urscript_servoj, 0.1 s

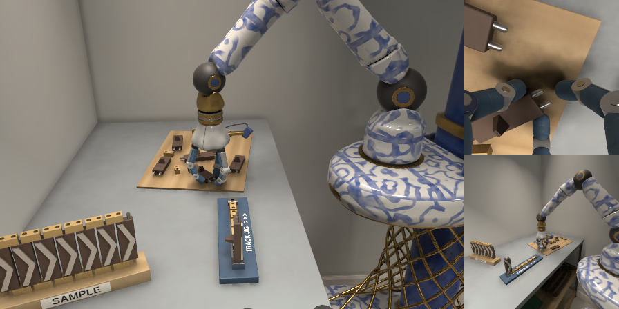R joints 28 36 26 105 -22 44 -46, 515 -61 874, 0 0 -100, 56 83 1, 34, tips 0 -26 146, 21 12 146, -22 12 146. Torso joints 519. Base. Camera 678 843 1375, -21 -88 -43, -97 24 -1
servoj([0.4905, 0.6254, 0.4618, 1.8287, -0.3775, 0.7710, -0.8017])
rq_move(195)
set_thumb([0.000, -0.026, 0.146])
set_index([0.021, 0.012, 0.146])
set_middle([-0.022, 0.012, 0.146])
set_torso([0.519])
set_base([0.000, 0.000, 0.0000])

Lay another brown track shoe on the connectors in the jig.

rq_move(207)
set_thumb([0.000, -0.023, 0.145])
set_index([0.018, 0.010, 0.145])
set_middle([-0.018, 0.011, 0.145])
